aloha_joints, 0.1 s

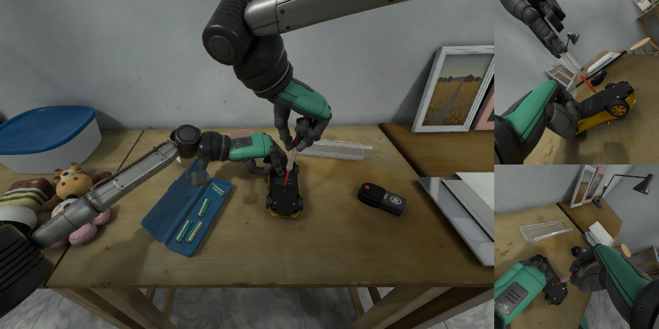R joints 144 7 -119 86 102 -100 134, 555 -48 175, 1 0 -100, 35 -94 0, 3, tips 14 38 124, 24 57 125, 6 55 125, -9 40 58, -21 40 53. L joints 69 31 -55 81 118 -48 -67, 605 -30 51, 11 -58 -81, -12 80 -59, 0, tips 21 -44 80, 17 -50 125, 6 -44 75, -10 -40 66, -22 -38 60. Torso joints 120. Base. Head 5 25. Camera 223 8 416, 74 7 -67, 8 -100 -2
[1.209, 0.542, -0.967, 1.406, 2.052, -0.830, -1.165, 0.00, 0.021, -0.044, 0.080, 0.017, -0.050, 0.125, 0.006, -0.044, 0.075, -0.010, -0.040, 0.066, -0.022, -0.038, 0.060, 2.508, 0.124, -2.072, 1.497, 1.788, -1.742, 2.347, 0.03, 0.014, 0.038, 0.124, 0.024, 0.057, 0.125, 0.006, 0.055, 0.125, -0.009, 0.040, 0.058, -0.021, 0.040, 0.053, 0.120, 0.000, 0.000, 0.000, 0.081, 0.429]

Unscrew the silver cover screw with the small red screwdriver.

[1.208, 0.539, -0.969, 1.401, 2.051, -0.831, -1.167, 0.00, 0.022, -0.044, 0.081, 0.016, -0.053, 0.125, 0.006, -0.044, 0.075, -0.010, -0.040, 0.067, -0.022, -0.038, 0.060, 2.525, 0.175, -2.060, 1.582, 1.716, -1.673, 2.238, 0.00, 0.016, 0.049, 0.120, 0.022, 0.050, 0.123, 0.006, 0.051, 0.123, -0.010, 0.041, 0.057, -0.021, 0.041, 0.052, 0.120, 0.000, 0.000, 0.000, 0.078, 0.429]
